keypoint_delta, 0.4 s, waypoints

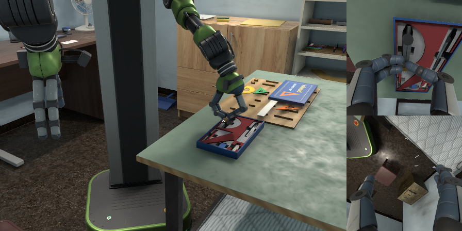R -241 269 598, 0 100 0, 18 0 -98, 126, tips 0 -75 146, 12 74 147, -12 74 147. L 170 450 963, -7 99 -12, 84 -1 -54, 3, tips 0 11 129, 12 -9 131, -12 -9 131. Base. Camera 1247, 0 41 91, 100 1 0

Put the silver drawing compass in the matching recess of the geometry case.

R500500500500500500500500500 L501514502495500500503500496t500495497i500504498m500503498 B500500500
